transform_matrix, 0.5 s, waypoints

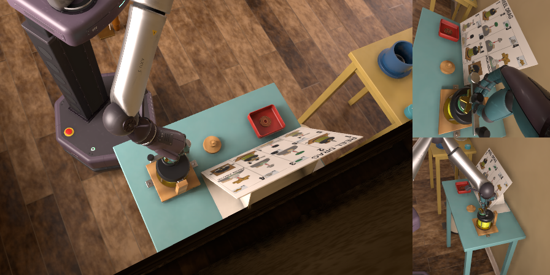R 526 -172 1002, 0 0 -100, 87 48 0, 18, tips 16 30 124, 24 62 125, 7 63 125, -10 43 56, -22 42 51. Base. Camera 686 -430 1891, -10 36 -93, 83 55 12
matrix: -0.484 0.875 0.001 0.526 0.875 0.484 -0.003 -0.172 -0.003 0.000 -1.000 1.002; gripper: 0.018; thumb: 0.016 0.030 0.124; index: 0.024 0.062 0.125; middle: 0.007 0.063 0.125; ring: -0.010 0.043 0.056; little: -0.022 0.042 0.051
base: 0.000 0.000 0.000

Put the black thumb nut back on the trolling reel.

matrix: 0.573 0.820 -0.002 0.526 0.820 -0.573 -0.002 -0.170 -0.002 -0.001 -1.000 1.002; gripper: 0.003; thumb: 0.018 0.048 0.118; index: 0.022 0.051 0.122; middle: 0.006 0.055 0.122; little: -0.021 0.041 0.052
